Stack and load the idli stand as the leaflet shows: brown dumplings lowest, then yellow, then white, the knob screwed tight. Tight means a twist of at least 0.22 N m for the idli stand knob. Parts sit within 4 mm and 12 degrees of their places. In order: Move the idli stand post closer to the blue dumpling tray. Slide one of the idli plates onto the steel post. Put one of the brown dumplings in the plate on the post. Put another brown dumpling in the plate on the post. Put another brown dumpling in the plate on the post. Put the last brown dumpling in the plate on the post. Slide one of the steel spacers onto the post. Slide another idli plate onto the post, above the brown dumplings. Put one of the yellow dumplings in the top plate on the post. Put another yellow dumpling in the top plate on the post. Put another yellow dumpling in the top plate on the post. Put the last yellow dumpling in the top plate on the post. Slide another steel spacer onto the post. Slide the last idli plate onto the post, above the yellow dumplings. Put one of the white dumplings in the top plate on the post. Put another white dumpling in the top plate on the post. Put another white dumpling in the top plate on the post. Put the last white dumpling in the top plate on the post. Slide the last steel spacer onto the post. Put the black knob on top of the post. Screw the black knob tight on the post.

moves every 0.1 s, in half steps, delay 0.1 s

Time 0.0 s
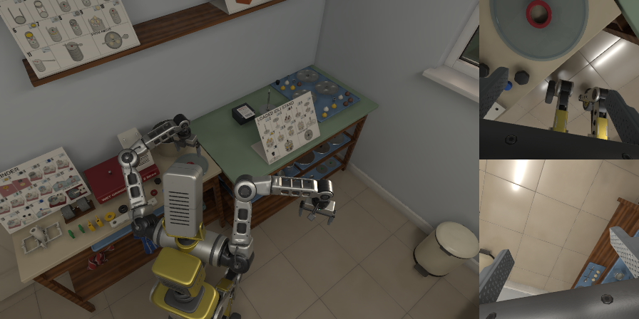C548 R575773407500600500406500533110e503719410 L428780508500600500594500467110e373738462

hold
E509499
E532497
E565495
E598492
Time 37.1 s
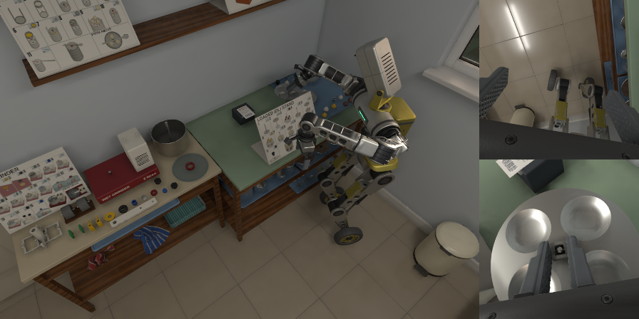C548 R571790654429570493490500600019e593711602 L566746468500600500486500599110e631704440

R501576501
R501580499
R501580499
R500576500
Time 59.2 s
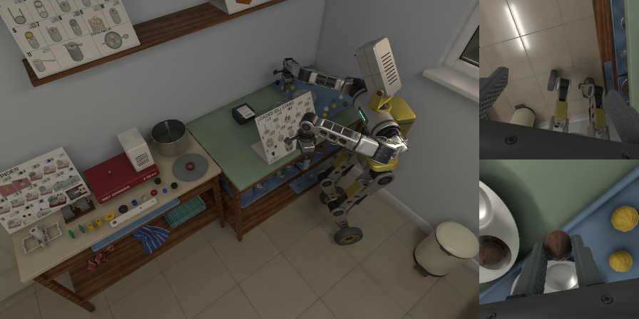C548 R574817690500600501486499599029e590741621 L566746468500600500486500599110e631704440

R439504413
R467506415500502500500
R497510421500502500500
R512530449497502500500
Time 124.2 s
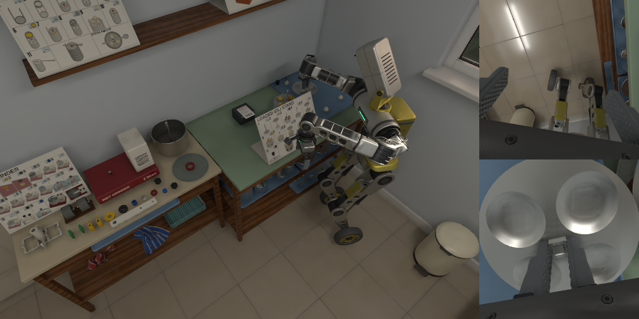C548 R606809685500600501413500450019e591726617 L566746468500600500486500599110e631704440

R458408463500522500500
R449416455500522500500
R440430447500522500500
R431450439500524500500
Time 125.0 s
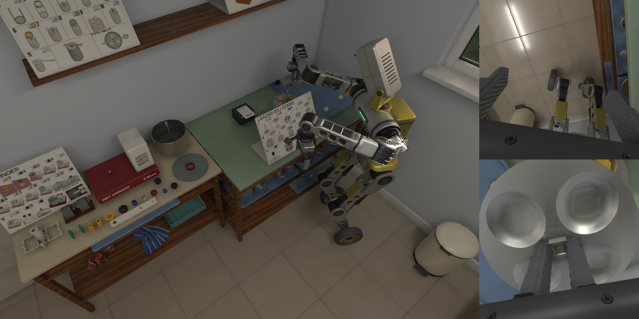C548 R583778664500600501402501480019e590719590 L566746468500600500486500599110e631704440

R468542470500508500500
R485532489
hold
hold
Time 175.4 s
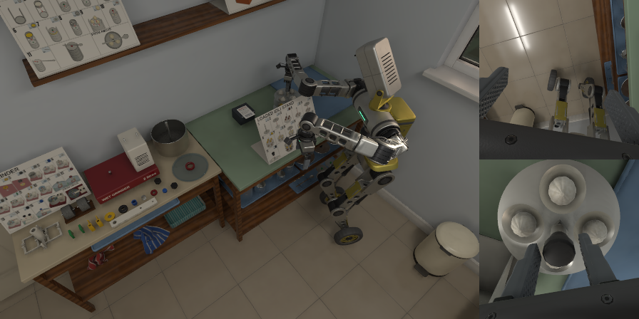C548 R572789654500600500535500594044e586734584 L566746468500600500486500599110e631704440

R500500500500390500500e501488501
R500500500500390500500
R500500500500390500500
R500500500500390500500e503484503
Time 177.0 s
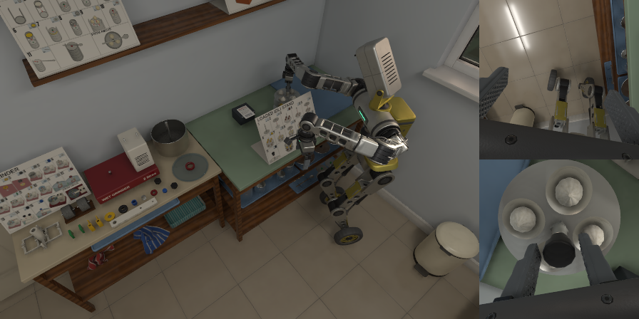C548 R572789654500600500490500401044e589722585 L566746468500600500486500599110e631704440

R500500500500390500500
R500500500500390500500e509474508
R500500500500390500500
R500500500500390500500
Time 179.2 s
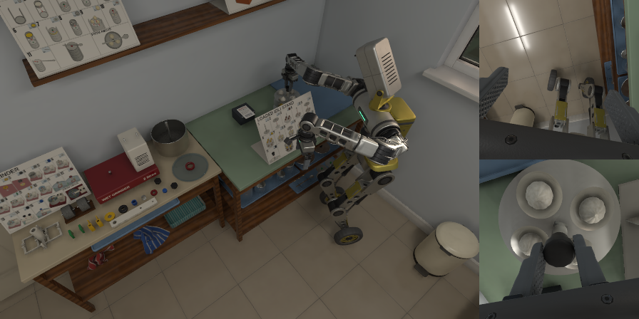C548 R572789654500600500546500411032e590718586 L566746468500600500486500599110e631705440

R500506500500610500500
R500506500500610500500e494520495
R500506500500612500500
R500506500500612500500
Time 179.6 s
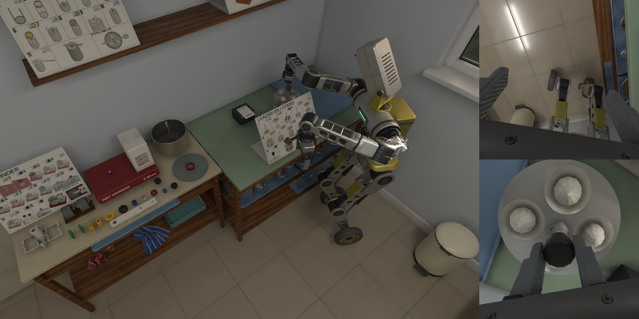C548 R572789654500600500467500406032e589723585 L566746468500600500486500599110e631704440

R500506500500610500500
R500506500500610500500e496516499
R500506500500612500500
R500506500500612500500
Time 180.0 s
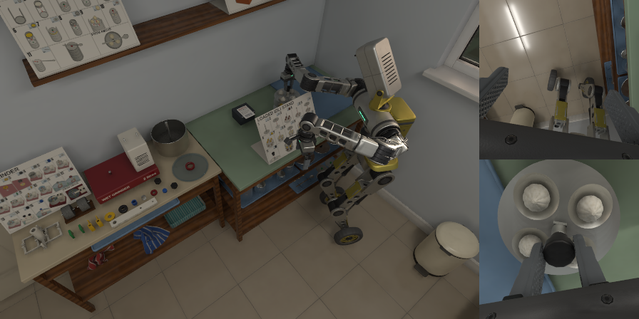C548 R572789654500600500408500460032e588727584 L566746468500600500486500599110e631704440

R500506500500612500500e496518499
R500506500500610500500
R500506500500610500500
R500506500500612500500e497514500
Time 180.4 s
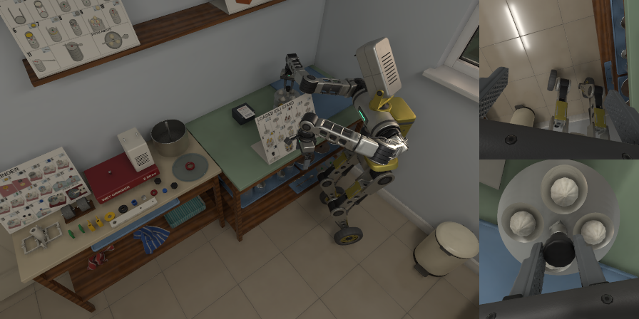C548 R572789654500600500409500540032e587730584 L566746468500600500486500599110e631704440

R500506500500612500500
R501506501500610500500
R501506501500610500500e499512499
R500506500500612500500
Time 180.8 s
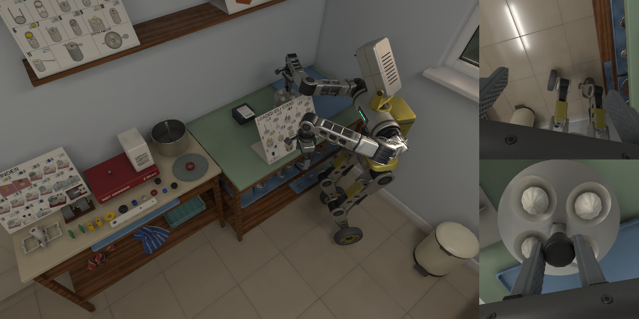C548 R572789654500600500467500594032e586733584 L566746468500600500486500599110e631704440

R500506500500612500500
R500504500500612500500e499510499
R500504500500612500500
R501502499500610500500
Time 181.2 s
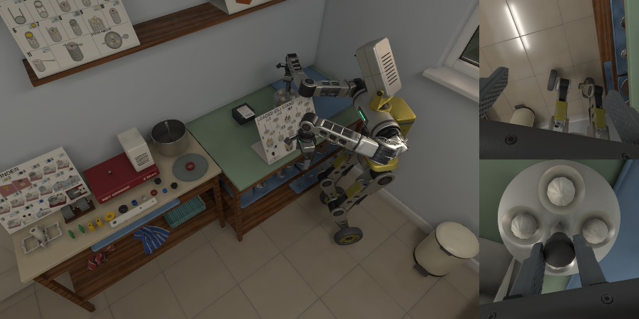C548 R572789654500600500538500593032e586735584 L566746468500600500486500599110e631704440

R501502499500602500500e500506497
R500502500500566500500
R500500500500524500512
hold
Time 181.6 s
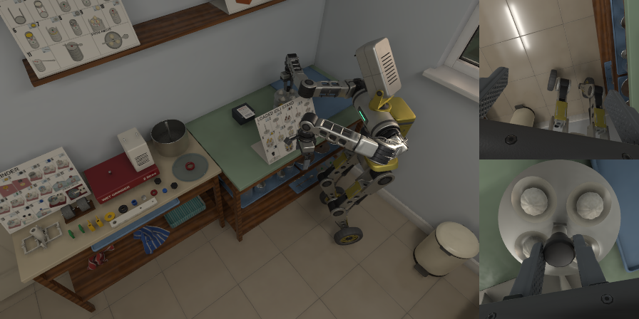C548 R572789654500600500592500538032e586736584 L566746468500600500486500599110e631705440

R500500500500500500500
hold
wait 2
R500502500500454500500
R500500500500408500500
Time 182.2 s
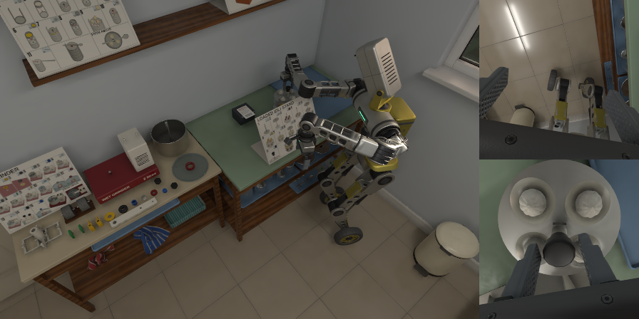C548 R572789654500600500592500540044e586737584 L566746468500600500486500599110e631704440

R500500500500390500500e501488501
R500500500500390500500
R500500500500390500500
R500500500500390500500e501488501
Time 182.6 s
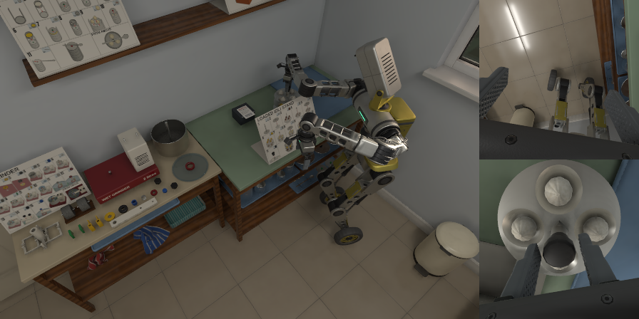C548 R572789654500600500544500590044e586735584 L566746468500600500486500599110e631705440

R500500500500390500500
R501500499500390500500
R500500500500390500500e501490501
R500500500500390500500
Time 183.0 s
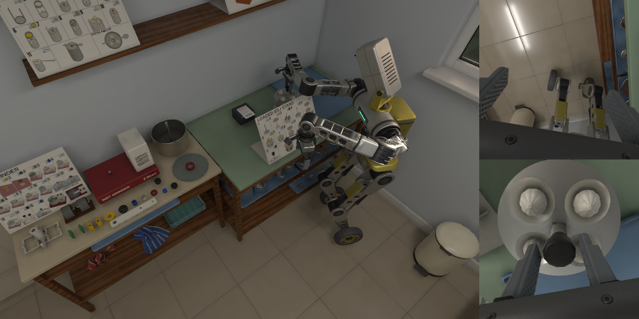C548 R572789654500600500455500589044e586733584 L566746468500600500486500599110e631704440

R500500500500390500500e503482503
R500500500500388500500
R500500500500388500500
R501500499500390500500e503484503
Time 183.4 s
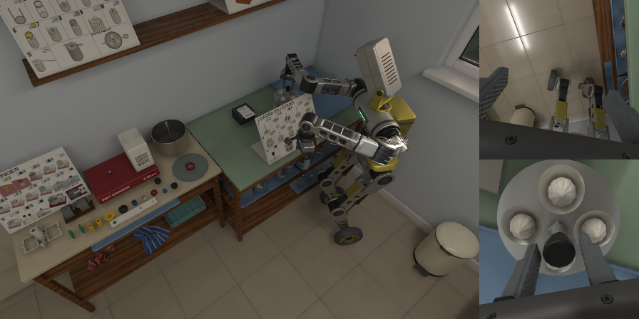C548 R572789654500600500404500527044e587730584 L566746468500600500486500599110e631704440

R500500500500390500500
R501500501500390500500
R501500501501390499500e504482504
R500500500500390500500
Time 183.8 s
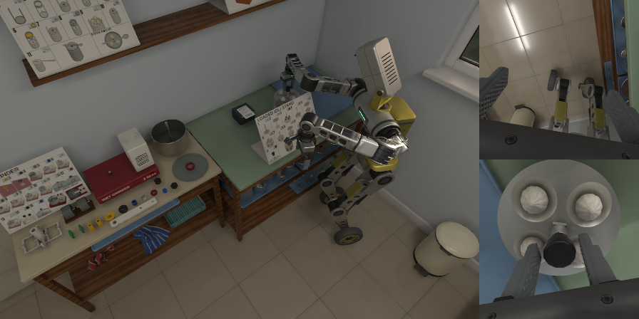C548 R572789654500600500414500448044e588727584 L566746468500600500486500599110e631704440

R500500500500390500500
R500500500500390500500e506480505
R500500500500390500500
R500500500500390500500
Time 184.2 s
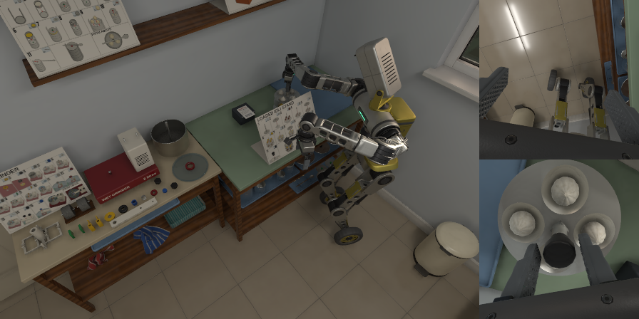C548 R572789654500600500479500402044e589723585 L566746468500600500486500599110e631704440

R500500500500388500500e507478504
R500500500500388500500
R500498500500390500500e510474507
R500500500500390500500
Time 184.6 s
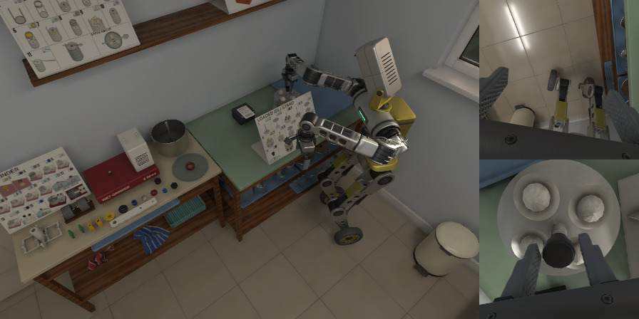C548 R572789654500600500558500419044e590718587 L566746468500600500486500599110e631704440

R500500500500390500500
R500500500500398500500e510474509
R500500500501436501500
R500500500501476501500
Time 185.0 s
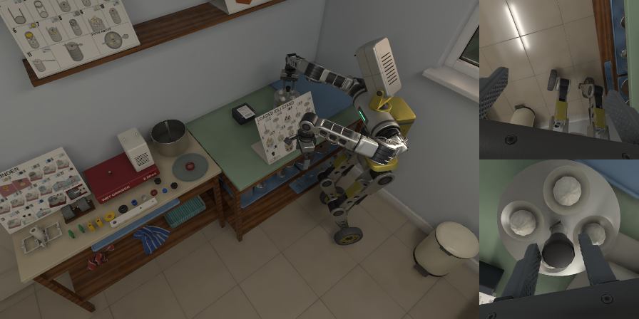C548 R572789654500600500598500481044e592713589 L566746468500600500486500599110e631704440

hold
hold
R500498500500500500460
R500500500500500500460
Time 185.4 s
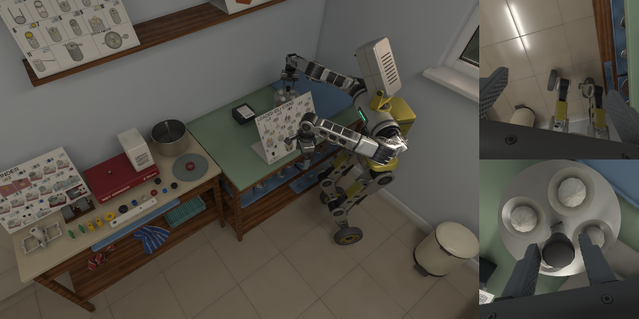C548 R572789654500600500599500485044e593712589 L566746468500600500486500599110e631704440

R499500499500500500460
R500500500500502500490
R500500500500502500490
R500500500500500500490
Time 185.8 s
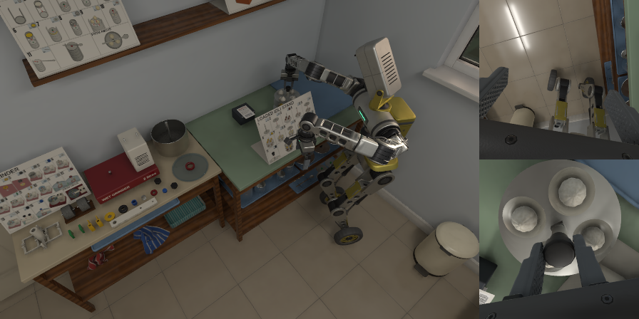C548 R572789654500600500599500485032e593712589 L566746468500600500486500599110e631704440

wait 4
R500502500500546500500
R500502500500592500500
R500504500500610500500e491524492
R500504500500610500500
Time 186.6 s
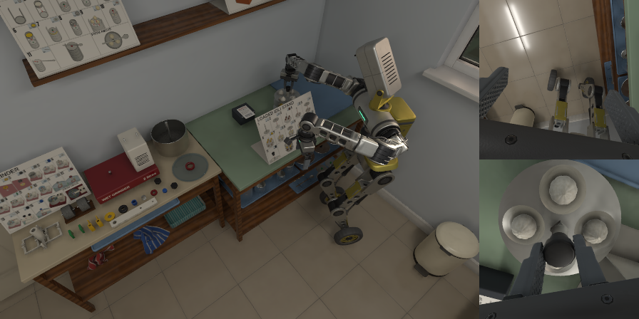C548 R572789654500600500589500454032e591715588 L566746468500600500486500599110e631704440

R500506500500610500500
R500506500500612500500
R500506500500612500500e491522495
R500506500500610500500
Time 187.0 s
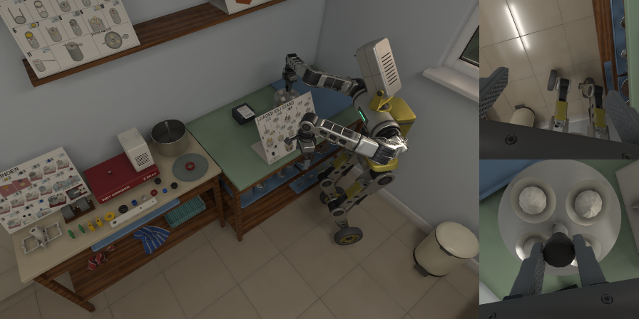C548 R572789654500600500537500407032e590720586 L566746468500600500486500599110e631705440

R500506500500610500500
R500506500500612500500e496520496
R500506500500612500500
R500506500500612500500
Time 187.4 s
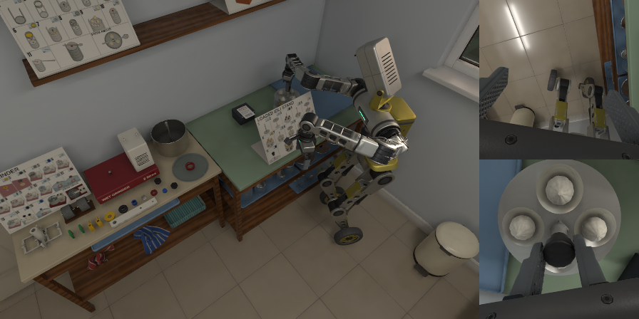C548 R572789654500600500448500415032e588724585 L566746467500600500486500599110e631704440

R500506500500612500500e494518500
R500506500500612500500
R500508500500612500500
R500508500500610500500e497516497
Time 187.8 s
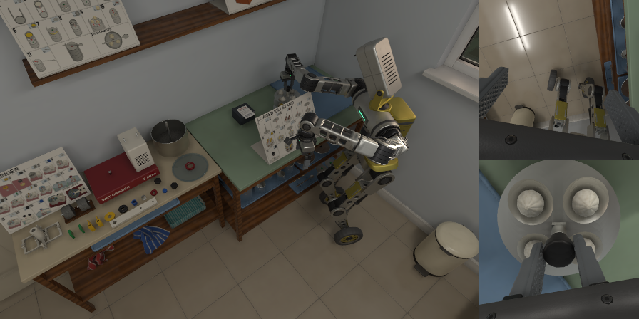C548 R572789654500600500402500480032e587728584 L566746468500600500486500599110e631704440

R500508500500610500500e497512500
R500508500500612500500e497516497
R500508500500612500500e497518497
R500508500500612500500e497518497
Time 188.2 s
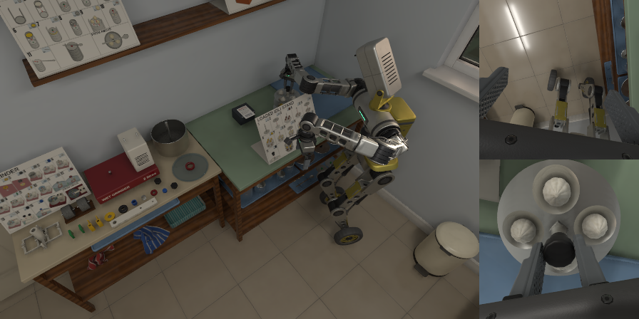C548 R572789654500600500419500558032e587731584 L566746468500600500486500599110e631704440

R501508501500612500500e498512496
R501508501500612500500
R500506500500610500500
R500506500500610500500
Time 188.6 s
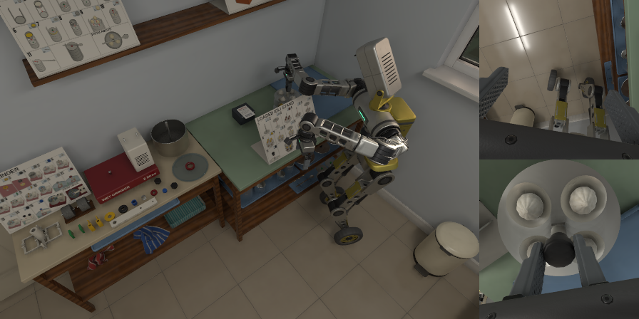C548 R572789654500600500488500599032e586733584 L566746468500600500486500599110e631704440

R500504500500612500500e499510499
R501504501500612500500
R501502501500612500500
R500502500500604500500
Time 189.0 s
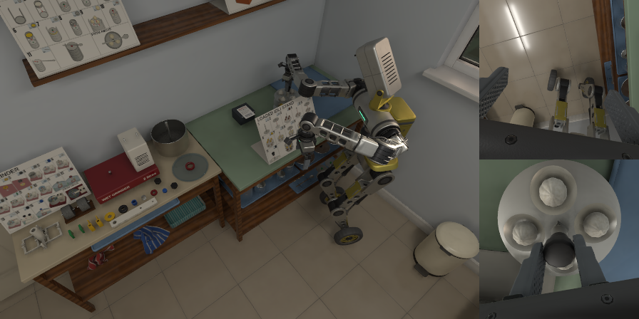C548 R572789654500600500556500583032e586736584 L566746468500600500486500599110e631704440

R500502500500566500500e500502500
R500502500500524500512
hold
hold
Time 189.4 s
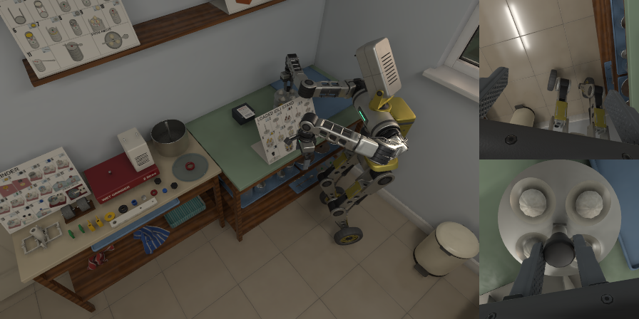C548 R572789654500600500593500537034e586737584 L566746468500600500486500599110e631705440

hold
hold
hold
R500498500500454500500
R500498500500408500500
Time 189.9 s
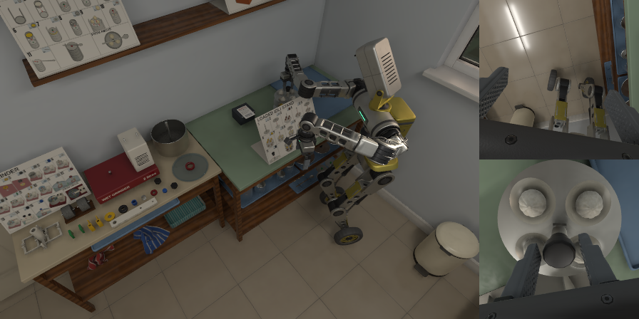C548 R572790654500600500592500540044e586737584 L566746468500600500486500599110e631705440

R500500500500392500500e501488501
R500500500500390500500
R500498500500390500500
R500498500500390500500e501488501
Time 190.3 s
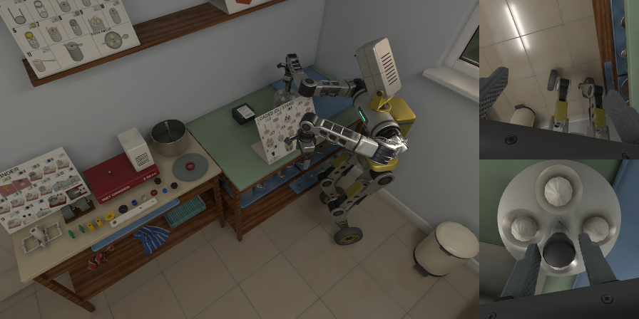C548 R572789654500600500535500594044e586735584 L566746468500600500486500599110e631705440

R500500500500390500500
R500500500500388500500
R500500500500388500500e503486500
R500500500500390500500
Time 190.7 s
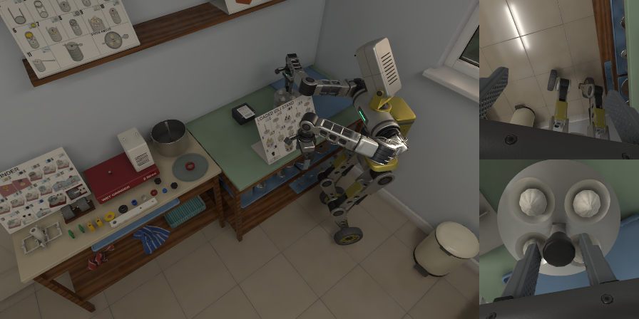C548 R572789654500600500455500589044e586733584 L566746468500600500486500599110e631704440

R501500499500390500500
R500500500500390500500e503484500
R500500500500390500500
R500500500500390500500
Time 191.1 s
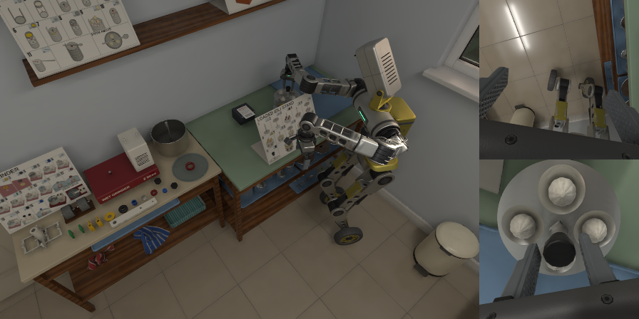C548 R572789654500600500407500537044e587730584 L566746468500600500486500599110e631704440

R501500501500390500500e504484501
R500500500500390500500
R500500500500390500500
R500500500500388500500e504480504
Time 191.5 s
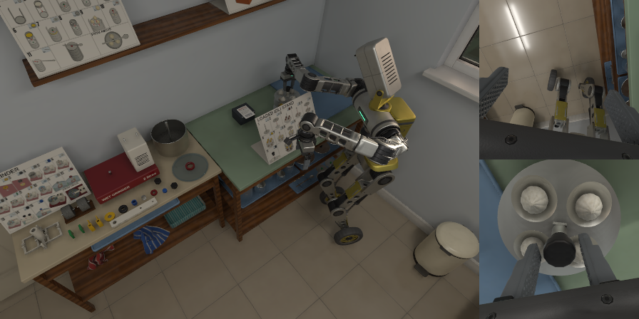C548 R572789654500600500414500449044e588727584 L566746468500600500486500599110e631705440

R500500500500388500500
R500500500500390500500
R500500500500390500500e507478504
R500500500500390500500
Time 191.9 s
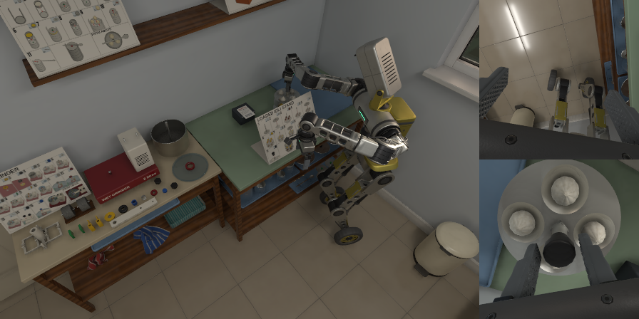C548 R572789654500600500480500402044e589723585 L566746468500600500486500599110e631704440

R500500500500390500500
R500500500501390499500e509476505
R500500500500390500500
R500498500500390500500
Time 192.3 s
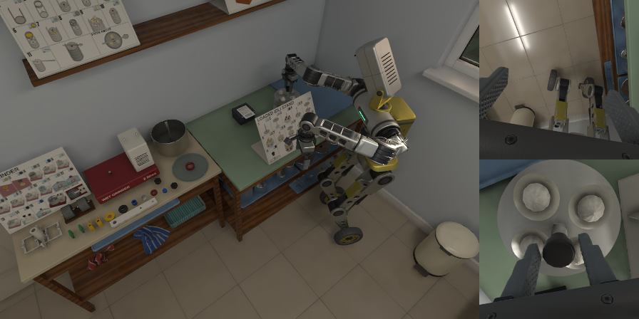C548 R572789654500600500558500419044e590718587 L566746468500600500486500599110e631704440

R500500500500390500500
R500500500500396500500e512474511
R500500500500434500500
hold
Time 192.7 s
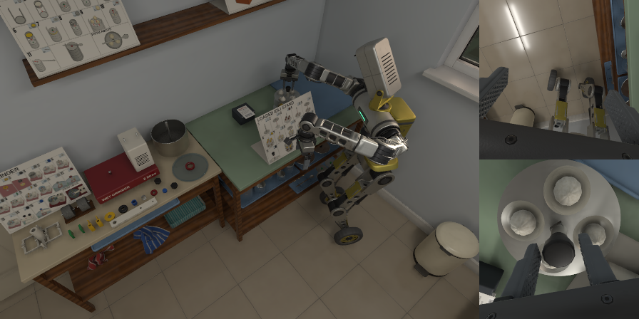C548 R572789654500600500598500481044e592713589 L566746468500600500486500599110e631705440

hold
hold
R500500500500500500460
R500500500500500500460
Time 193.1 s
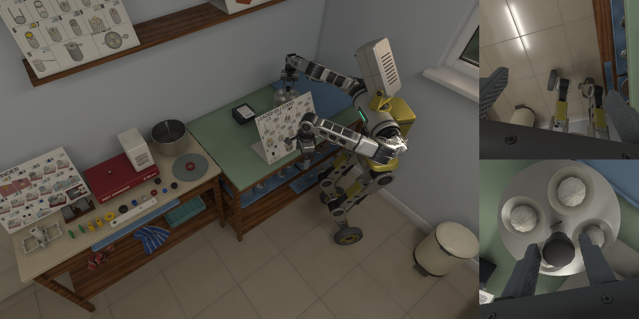C548 R572789654500600500599500485044e593712589 L566746468500600500486500599110e631705440

R500500500500500500461
hold
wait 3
R500502500500546500500
R501502501500592500500
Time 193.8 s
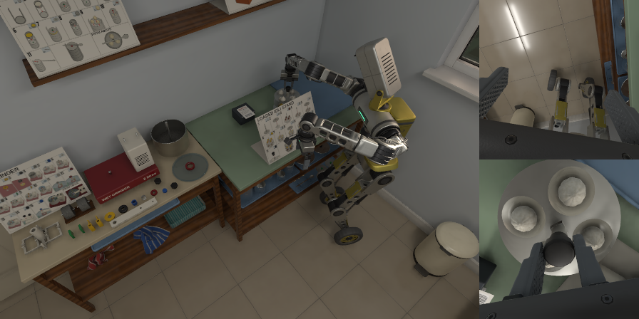C548 R572789654500600500598500482032e593712589 L566746468500600500486500599110e631705440

R501504501501610501500e490524491
R501504501500612500500
R500506500500612500500
R500506500501612499500e491526489
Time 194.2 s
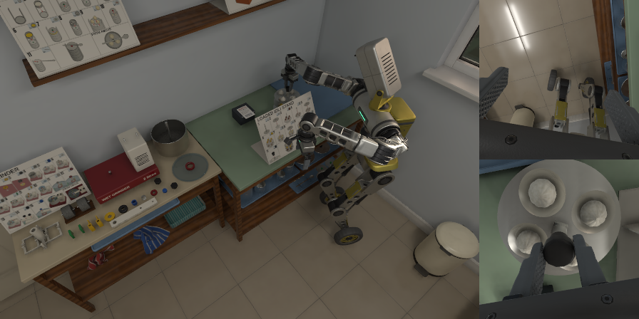C548 R572789654500600500555500417032e591717587 L566746468500600500486500599110e631704440

R501506501501610499500
R501506501501610499500
R501506501501612499500e494522492
R501506499501612499500
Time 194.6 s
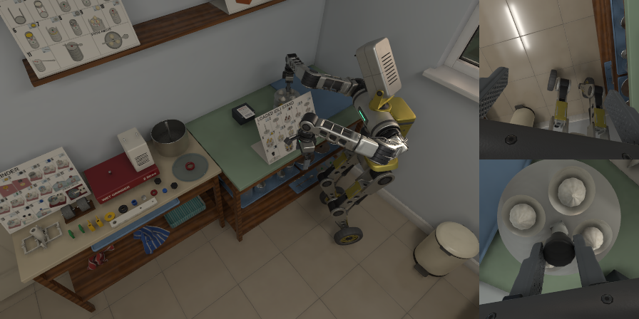C548 R572789654500600500477500403032e589722586 L566746468500600500486500599110e631704440

R501506499501612499500
R501506499501612499500e494522495
R501506499501612499500
R501506499501612499500
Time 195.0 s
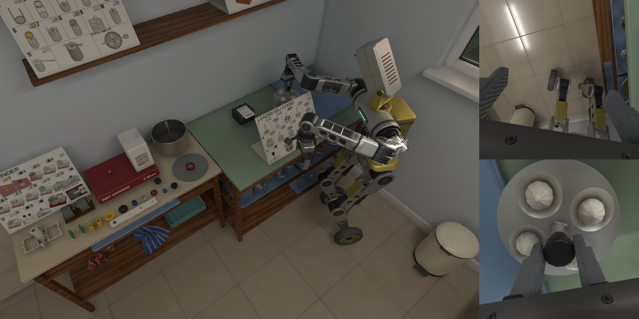C548 R572789654500600500413500451032e588726585 L566746468500600500486500599110e631704440

R500506500500612500500e496518499
R500506500499610499500
R500506500499610499500
R500506500499612499500e498512496
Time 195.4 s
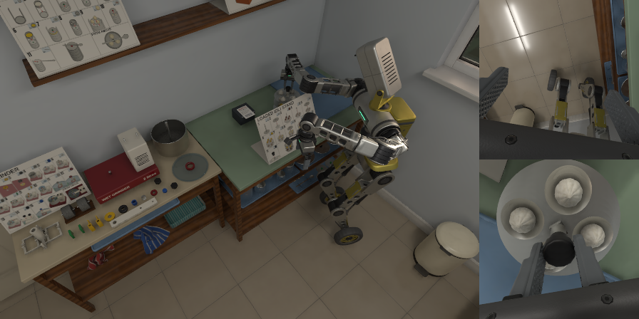C548 R572789654500600500405500530032e587729584 L566746468500600500486500599110e631704440

R500506500500612500500
R500506500499612499500
R500506500499612499500
R500506500500612500500e499512499
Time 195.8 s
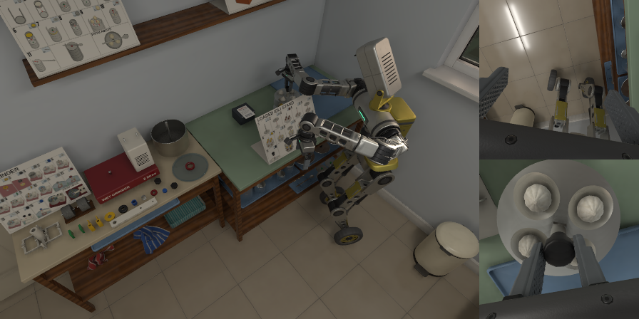C548 R572789654500600500449500586032e587732584 L566746468500600500486500599110e631704440

R500506500499612499500
R500504500499612499500
R500504500500612500500e499506501
R500502500500612500500
